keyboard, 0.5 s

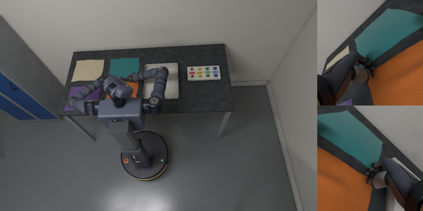R -391 1719 1169, 0 100 0, 2 0 100, 3, tips 15 38 124, 24 56 125, 6 56 125, -10 40 66, -21 39 60. L -617 1720 1170, 0 100 0, -2 0 -100, 2, tips 15 -39 124, 24 -56 125, 6 -56 125, -10 -40 66, -21 -39 59. Base. Camera 1734, -8 88 46, 100 9 0

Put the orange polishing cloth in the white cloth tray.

R> r2 z28 thumb -1 -21 1 index 0 15 0 middle 0 16 0 L> a1 r3 z27 thumb 0 22 0 index 0 -15 -1 middle 0 -17 0
